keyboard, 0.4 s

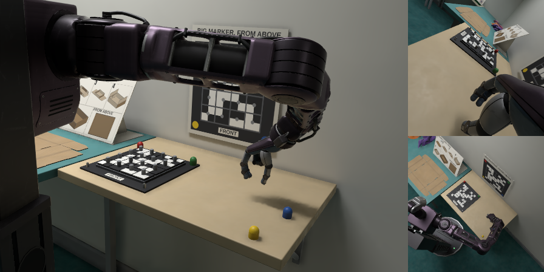R 149 336 804, 0 100 1, -75 0 67, 33, tips 12 16 105, 20 62 105, 5 62 105, -8 34 55, -18 33 50. Base. Camera 404, 2 28 96, 100 -6 0

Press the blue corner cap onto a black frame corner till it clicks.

> d59 f10 s58 e1
